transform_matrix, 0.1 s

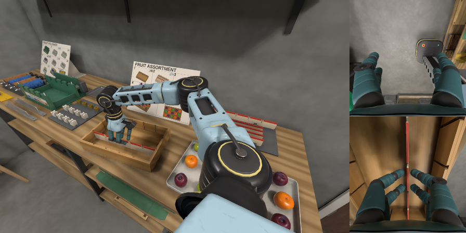R 519 -383 60, 0 -1 -100, -14 99 -1, 11, tips 19 -14 131, 19 13 131, -19 13 131, -19 -13 131. L 321 384 297, 0 0 -100, 0 -100 0, 112, tips 19 66 131, 19 -66 131, -19 -66 131, -19 66 131. Base. Head -62 38. Camera 93 -77 555, 37 -70 -61, -89 -46 0
right matrix: -0.990 -0.140 0.001 0.519 -0.140 0.990 -0.008 -0.383 0.001 -0.008 -1.000 0.060; gripper: 0.011; thumb: 0.019 -0.014 0.131; index: 0.019 0.013 0.131; middle: -0.019 0.013 0.131; ring: -0.019 -0.013 0.131
left matrix: 1.000 0.000 -0.002 0.321 0.000 -1.000 -0.002 0.384 -0.002 0.002 -1.000 0.297; gripper: 0.112; thumb: 0.019 0.066 0.131; index: 0.019 -0.066 0.131; middle: -0.019 -0.066 0.131; ring: -0.019 0.066 0.131
base: 0.000 0.000 0.000
head: -1.089 0.660

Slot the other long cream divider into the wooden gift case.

right matrix: -0.990 -0.140 -0.002 0.514 -0.140 0.990 -0.009 -0.386 0.003 -0.009 -1.000 0.104; index: 0.019 0.014 0.131; ring: -0.019 -0.014 0.132
left matrix: 1.000 0.000 0.000 0.321 0.000 -1.000 -0.002 0.384 0.000 0.002 -1.000 0.297
head: -1.086 0.660
